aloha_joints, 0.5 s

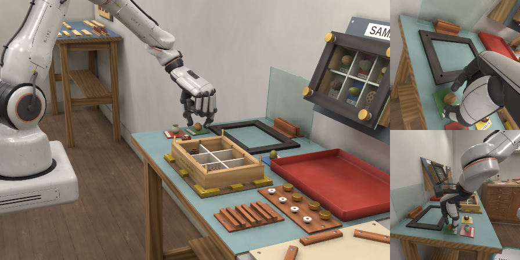R joints -27 24 104 -63 61 86, 636 160 36, -1 0 -100, 69 -72 -1, 20, tips 21 37 177, 23 95 178, 7 62 106, -14 57 94, -30 55 84. Torso joints 469. Base. Camera 19 -1267 555, 37 87 -33, 92 -39 1
[-0.474, 0.414, 1.809, -1.102, 1.058, 1.509, 0.14, 0.021, 0.037, 0.177, 0.023, 0.095, 0.178, 0.007, 0.062, 0.106, -0.014, 0.057, 0.094, -0.030, 0.055, 0.084, 0.469, 0.000, 0.000, 0.000]

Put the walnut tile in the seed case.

[-0.475, 0.432, 1.816, -1.112, 1.037, 1.541, 0.15, 0.021, 0.041, 0.177, 0.024, 0.094, 0.178, 0.007, 0.062, 0.106, -0.014, 0.057, 0.094, -0.030, 0.055, 0.084, 0.468, 0.000, 0.000, 0.000]
